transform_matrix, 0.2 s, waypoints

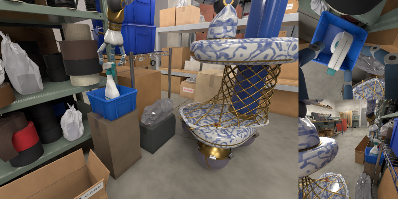R 647 63 650, 22 -27 -94, -77 -64 0, 73, tips 0 -58 146, 33 19 147, -33 19 147. Camera 513 815 733, -6 -92 -38, -100 7 -3
matrix: 0.595 -0.772 0.225 0.647 -0.723 -0.636 -0.270 0.063 0.351 -0.002 -0.936 0.650; gripper: 0.073; thumb: 0.000 -0.058 0.146; index: 0.033 0.019 0.147; middle: -0.033 0.019 0.147

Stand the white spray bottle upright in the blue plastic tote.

matrix: 0.595 -0.772 0.223 0.638 -0.723 -0.635 -0.271 0.074 0.351 0.000 -0.936 0.684; gripper: 0.104; thumb: 0.000 -0.069 0.146; index: 0.048 0.028 0.147; middle: -0.049 0.028 0.147
